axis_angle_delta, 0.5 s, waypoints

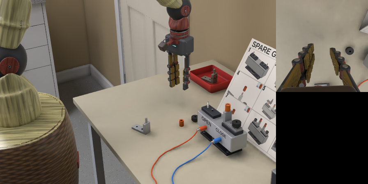R 582 223 110, 0 0 -100, 62 -78 0, 38. Base. Camera 308 -1229 871, 7 88 -47, 99 -11 -5

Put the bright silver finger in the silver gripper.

position: -14.5 -14.1 -1.2; rotation: -0.09 0.07 0.99 3.0
base: 0.0 0.0 0.0
